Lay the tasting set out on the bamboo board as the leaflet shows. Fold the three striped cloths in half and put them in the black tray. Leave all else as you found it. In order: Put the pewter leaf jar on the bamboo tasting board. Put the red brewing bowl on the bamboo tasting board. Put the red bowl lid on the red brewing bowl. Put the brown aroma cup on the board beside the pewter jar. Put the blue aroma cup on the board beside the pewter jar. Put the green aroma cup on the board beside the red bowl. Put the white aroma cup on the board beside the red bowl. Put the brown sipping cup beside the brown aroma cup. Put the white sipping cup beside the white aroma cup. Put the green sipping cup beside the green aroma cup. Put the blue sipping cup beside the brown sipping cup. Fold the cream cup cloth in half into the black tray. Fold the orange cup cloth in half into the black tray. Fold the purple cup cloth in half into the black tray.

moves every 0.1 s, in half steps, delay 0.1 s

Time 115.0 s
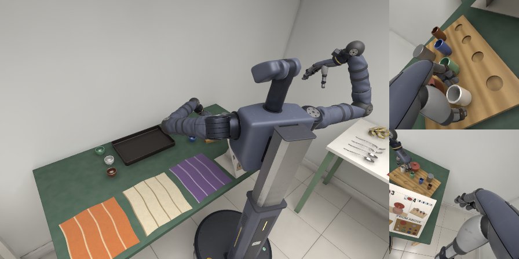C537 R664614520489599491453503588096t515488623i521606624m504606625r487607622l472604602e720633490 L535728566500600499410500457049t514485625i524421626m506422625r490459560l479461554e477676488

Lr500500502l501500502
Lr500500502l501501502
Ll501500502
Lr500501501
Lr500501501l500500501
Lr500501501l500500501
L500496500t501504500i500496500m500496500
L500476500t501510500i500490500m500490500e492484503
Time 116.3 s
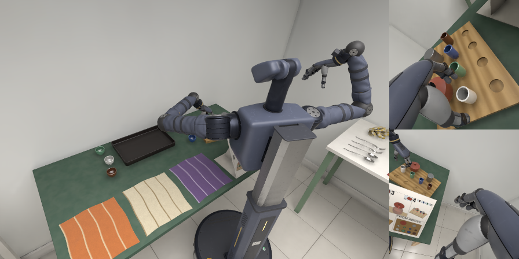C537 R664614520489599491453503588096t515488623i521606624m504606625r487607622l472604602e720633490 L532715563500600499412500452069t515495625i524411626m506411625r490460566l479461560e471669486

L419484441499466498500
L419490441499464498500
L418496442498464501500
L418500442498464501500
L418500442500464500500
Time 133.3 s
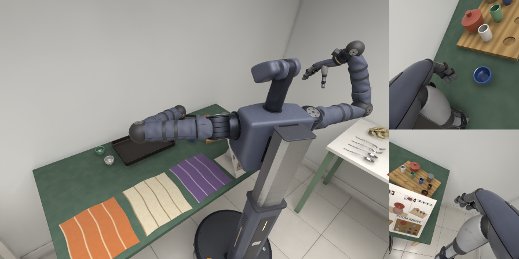C537 R663614520489599491453503588096t515488623i521606624m504606625r487607622l472604602e720633490 L494711527500600500489500401069t515495624i524411626m506412625r490460566l479461559e450649437

L406500457498474501500
L406500457498474501500
L403502456500476500500
L403500456500476500500
L405500455500474500500e514468457
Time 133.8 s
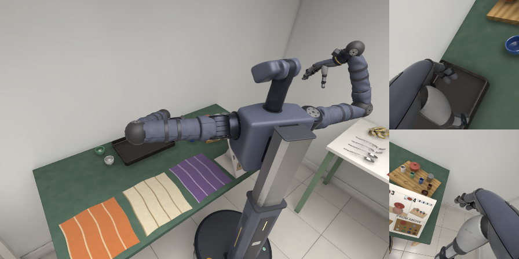C537 R664614520489599491453503588096t515488623i521606624m504606625r487607622l472604602e720633490 L467711515500600500513500401069t515495624i524411626m506412625r490460566l479461559e452636419

L408500456500474500500e514474464
L406500457500474500500e513476469
L405502455500476500500e513478472
L405500455500476500500
L406498457500474500500
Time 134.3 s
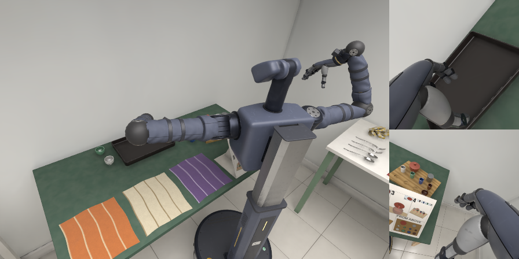C537 R664614520489599491453503588096t515488623i521606624m504606625r487607622l472604602e720633490 L441711503500600500536500407069t515495624i524411626m506412625r490460566l479461559e456628409

L408500456498474501500
L405500455498476501500
L406500457501476502500
L406504457501474502500
L405508455500474500500
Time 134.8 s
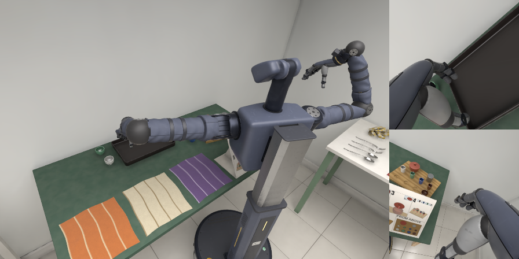C537 R663614520489599491453503588096t515488623i521606624m504606625r487607622l472604602e720633490 L415711491500600500557500418069t515495624i524411626m506412625r490460566l479461559e458625407

L409518457500476500500
L413532460500476500500
L426550465498480501500
L447570475499486503500
L469578487501492502500
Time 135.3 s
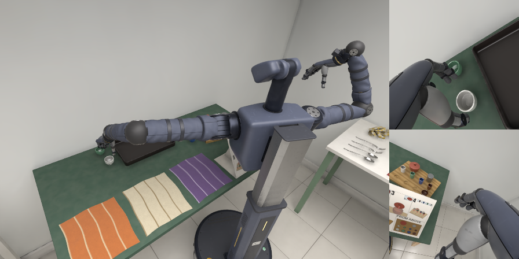C537 R663613520489599491453503588096t515488623i521606624m504606625r487607622l472604602e720633490 L392720480501600500573499432069t515495624i524411626m506412625r490460566l479461559e455630411

L488570496
L497548499
L502522499
L502504499498500501500
hold
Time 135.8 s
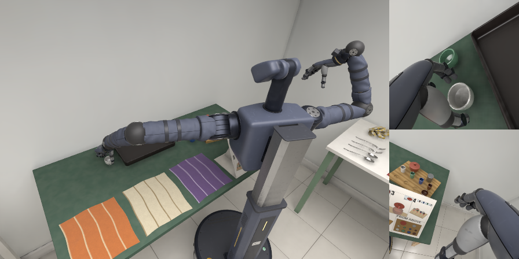C537 R663614520489599491453503588096t515488623i521606624m504606625r487607622l472604602e720633490 L390733479500600500575500434069t515495624i524411626m506412625r490460566l479461559e452637418

hold
hold
hold
L500510500
L500520500
L500516500
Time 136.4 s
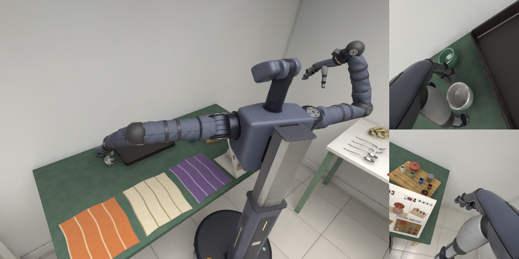C537 R664614520489599491453503588096t515488623i521606624m504606625r487607622l472604602e720633490 L390735479500600500575500434069t515495624i524411626m506412625r490460566l479461559e452637418

hold
hold
hold
hold
Lt500496500i500503500m500504500
Lt500495500m500505500
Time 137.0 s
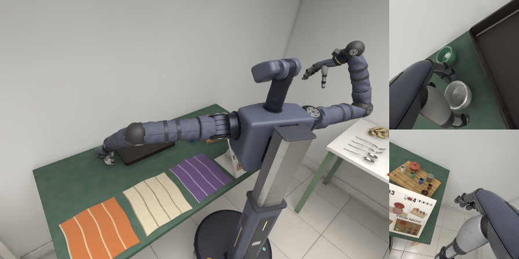C537 R664614520489599491453503588096t515488623i521606624m504606625r487607622l472604602e720633490 L390736479500600500575500434068t515495624i524411626m506412625r490460566l479461559e452638419

Lt500495500i500504500m500505500
Lt500496500i500504500m500505500
Lt500496500i500504500m500505500
Lt500496500i500504500m500505500
Lt500496500i500505500m500505500
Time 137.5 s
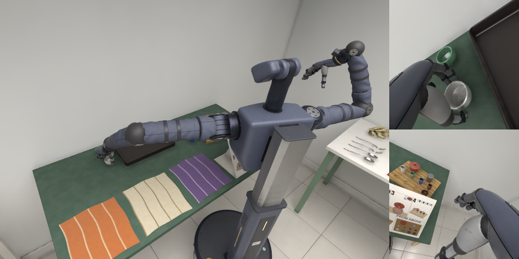C537 R663614520489599491453503588096t515488623i521606624m504606625r487607622l472604602e720633490 L390736479500600500575500434054t515488624i524418626m506420625r490460566l479461559e452638419

Lt500496500i500505500m500505500
Lt500496500i500506500m500505500
Lt500496500i500506500m500505500
Lt501500500i500501500m501500500
Lt501495499i499502499m500501499r500500499
Lt501490499i499504499m500503499r500500497l501499498
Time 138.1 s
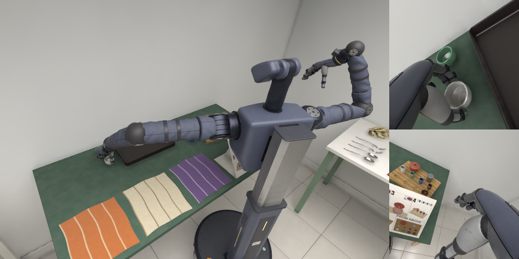C537 R663614520489599491453503588096t515488623i521606624m504606625r487607622l472604602e720633490 L390736479500600500575500434045t515485625i524425626m506426626r490460566l479461559e452638419

Lt500487498i499506499m500505499
Lm500505499r500500497l501500497
Li500507499m500506498r500500497l500500498
Lr500500497l500500498
Lr500500497l500500498
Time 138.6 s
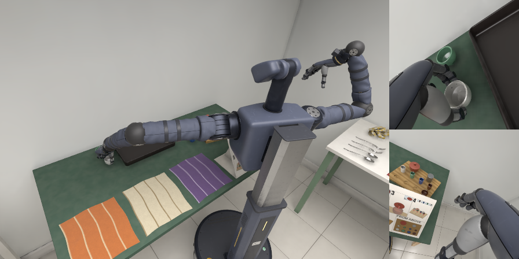C537 R663614520489599491453503588096t515488623i521606624m504606625r487607622l472604602e720633490 L390736479500600500575500434043t515483624i524424625m506426625r490460562l479461556e452638419

hold
L500498500m500506499r500499497l500499498
L500486500
L500470500l500499498
L502452499t501488499r499499498l500499498
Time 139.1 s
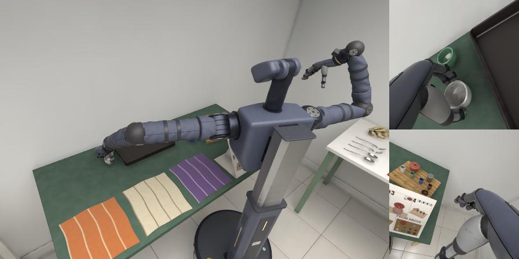C537 R663613520489599491453503588096t515488623i521606624m504606625r487607622l472604602e720633490 L390734479500600500575500434043t515483624i524425625m507426625r490459558l479459553e452638419

L504438499
L516426506500504500500
L532422515500510500500r500498499e515472461
L556434525500518500500
L575450534502524499500
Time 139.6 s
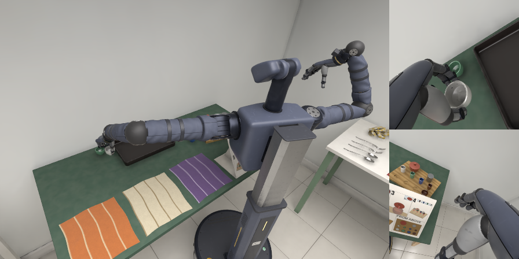C537 R663614520489599491453503588096t515488623i521606624m504606625r487607622l472604602e720633490 L395716481499600500571500430043t515484625i524425625m507426625r490457556l478459551e455630411

L586468539501528497500
L593482541499528498500
L594494543500528500500
L594498543500530500500
L594500543501530497500
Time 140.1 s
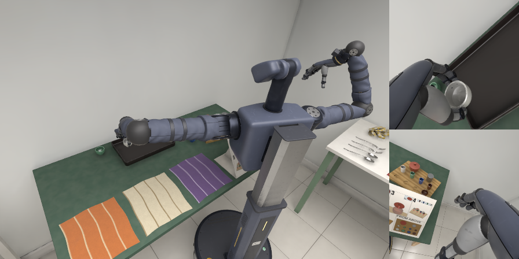C537 R663614520489599491453503588096t515488623i521606624m504606625r487607622l472604602e720633490 L419710492499600500551500414043t515484625i524425625m507426625r490457556l478459551e458625406

L594500543501528497500
L593500541500528500500t502488498m499506499
L593500541500530500500
L594500543500530500500
L594500543500530500500
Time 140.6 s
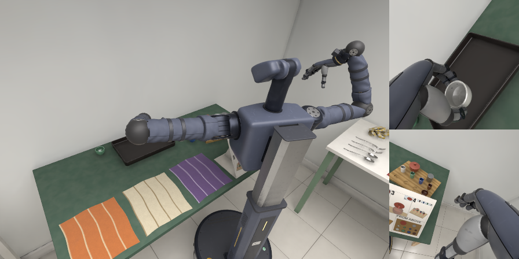C537 R663614520489599491453503588096t515488623i521606624m504606625r487607622l472604602e720633490 L445710504499600500525500403043t516484624i524425625m506427625r490457556l478459551e457626408

L594500543501528497500
L593500541501528497500
L593500541500530500500
L593500541500530500500
L594500543500528500500
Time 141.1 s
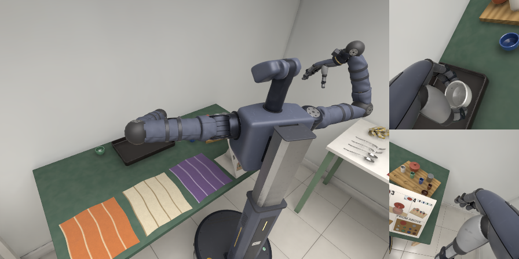C537 R663613520489599491453503588096t515488623i521606624m504606625r487607622l472604602e720633490 L471710516500600500497500400043t516484624i524425625m506427625r490457556l478459551e453634417

L592498544502528499500
L592498544502530499500
L592500544500530500500e496550573
L592500544500528500500e500546579
L590498545500528500500e505542583
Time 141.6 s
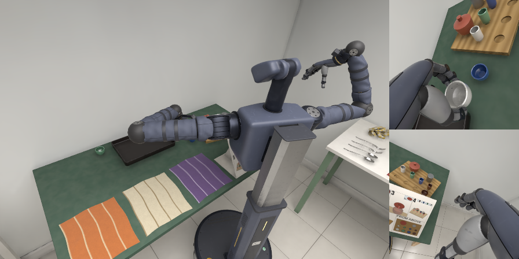C537 R663614520489599491453503588096t515488623i521606624m504606625r487607622l472604602e720633490 L496710528500600500469500405043t516484624i524425625m506427625r490457556l478459551e450647434

L592500544500528500500
L592500544500528500500
L592500544502530499500
L590504545502530499500t500488498
L590510545500528500500
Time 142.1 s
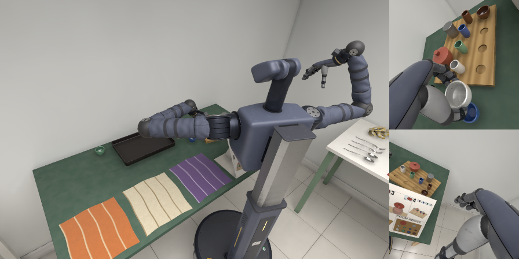C537 R663613520489599491453503588096t515488623i521606624m504606625r487607622l472604602e720633490 L522710540500600500444500417043t516484624i524425625m506427625r490457556l478459551e454659458

L588518542500526500500
L577536535500524500500
L557552527502518499500
L531558513502510499500e524524522
L509558503
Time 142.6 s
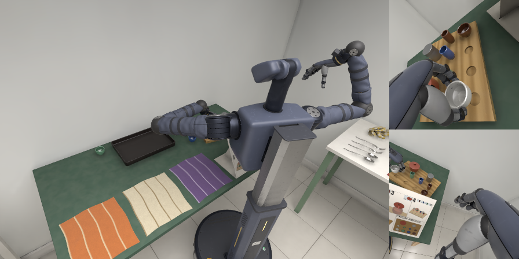C537 R664614520489599491453503588096t515488623i521606624m504606625r487607622l472604602e720633490 L542720550500600500428500431043t515484624i524425625m506427625r490457556l478459551e466669478

L498544501
L497530499
L499514498
hold
hold
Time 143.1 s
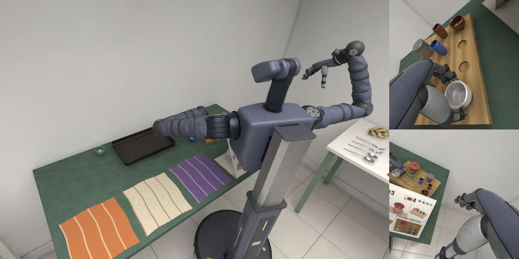C537 R664614520489599491453503588096t515488623i521606624m504606625r487607622l472604602e720633490 L542729550500600500427500431043t515484624i524425625m506427625r490457556l478459551e468672478

hold
L500504500503500501500
L500508500506500501500
L502510499
L500512500
L500512500
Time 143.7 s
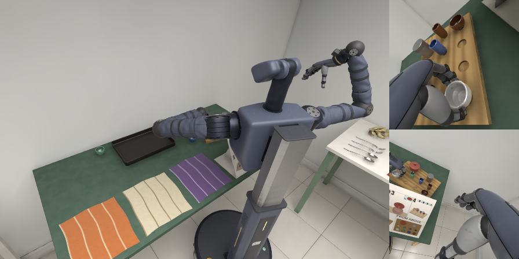C537 R664614520489599491453503588096t515488623i521606624m504606625r487607622l472604602e720633490 L542730550500600503427502431043t515484624i524425625m506427625r490457556l478459551e468673477

L500510500
hold
hold
hold
Lt500494499i499503500m500503499
L500500500t499500500i500501500m500501500
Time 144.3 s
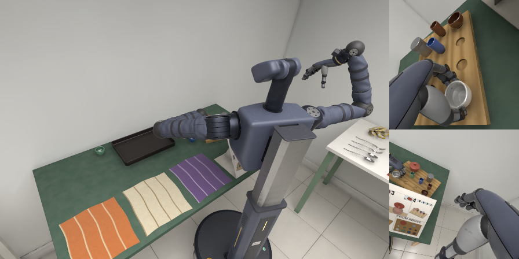C537 R664614520489599491453503588096t515488623i521606624m504606625r487607622l472604602e720633490 L542732550500600503427502431043t515484624i524425625m506427625r490457556l478459551e468674477

Lt500501500i500498500m500498500
Lt500502500i500497500m500497500
Lt500503500i500496500m500496500
Lt500507500i500493500m500491500r500501502l500501502
Lt500508500i500490500m500489500r500504504l500501504
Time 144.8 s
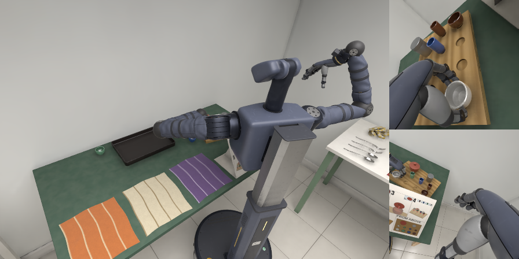C537 R664614520489599491453503588096t515488623i521606624m504606625r487607622l472604602e720633490 L542732550500600503427502431051t515487624i524421626m506422626r490457556l478459551e468674477

Lr500501505l500501503
Lr500501503l501501505
Lr500499504
Ll501501504
Lr500500503l500500502
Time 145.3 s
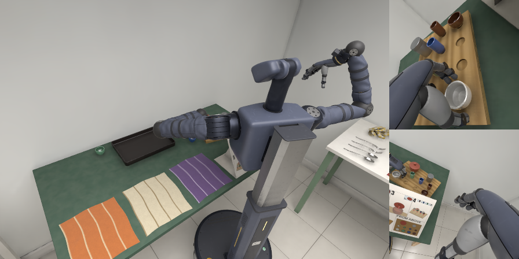C537 R664614520489599491453503588096t515488623i521606624m504606625r487607622l472604602e720633490 L542732550500600503427502431067t515494624i524412626m506413626r490459562l479461558e468674477

Lr500500502l500500501
hold
Lr500501501
L500492500r500501501
L500478500r500501501
L500460500
L499444498
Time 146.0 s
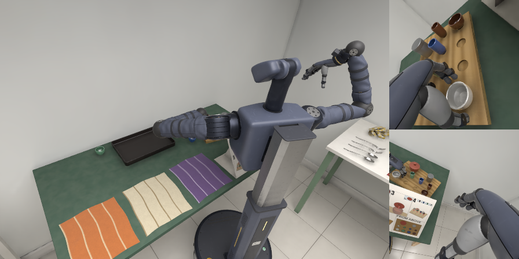C537 R664614520489599491453503588096t515488623i521606624m504606625r487607622l472604602e720633490 L542730550500600503427502431068t515495624i524412626m506413626r490460566l478461559e468673477

L484436494500494500500
L456438481500484500500
L431450472500476500500
L411468464499470498500
L401484460497468499500e456460416
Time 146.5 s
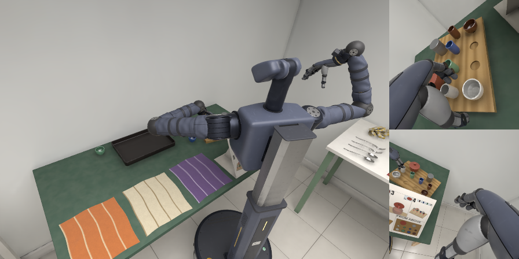C537 R664614520489599491453503588096t515488623i521606624m504606625r487607622l472604602e720633490 L534715547499600503435502424068t515495624i524412626m506412626r490460566l478461559e461666471

L400494459498466501500
L401496460500466500500
L401500460499466498500
L398500460499466498500
L398500460500466500500
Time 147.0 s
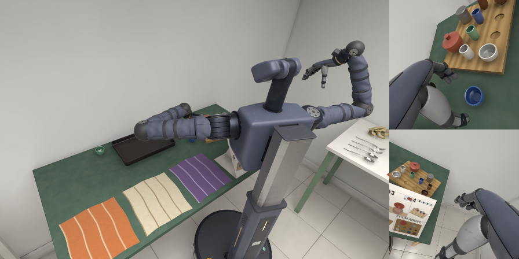C537 R664614520489599491453503588096t515488623i521606624m504606625r487607622l472604602e720633490 L506712536499600502463502407068t515495624i524412626m506412626r490460566l478461559e452655447

L400500461500466500500
L401500463500466500500
L399500464498464501500
L397500465498464501500
L397500465500466500500
